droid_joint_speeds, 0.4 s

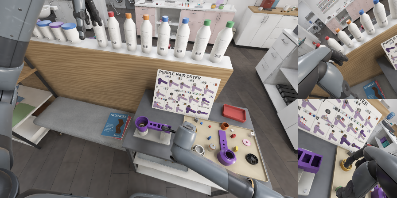R joints 10 39 -58 116 -10 -88 95, 453 -146 982, 3 0 -100, 87 -50 2, 34, tips 17 12 124, 27 80 125, 6 44 75, -13 40 67. L joints 59 59 -12 113 64 -112 44, 561 250 1471, 0 0 -100, -100 0 0, 96, tips 17 13 122, 29 -106 123, 6 -107 125, -18 -107 121. Torso joints 872. Base. Camera 128 7 1625, 66 7 -75, 10 -99 0

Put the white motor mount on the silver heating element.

[-0.39, 0.54, 0.16, 0.05, -0.03, 0.61, 0.10, 0.65, 0.000, 0.000, 0.000, 0.000, 0.000, 0.000, 0.000, 0.000, 0.000, 0.000, 0.000, 0.000, 0.01, 0.00, 0.00, -0.01, 0.00, -0.01, 0.00, 0.00, 0.000, 0.000, 0.000, 0.000, 0.000, 0.000, 0.000, 0.000, 0.000, 0.000, 0.000, 0.000, -0.003, 0.000, 0.000, 0.000]
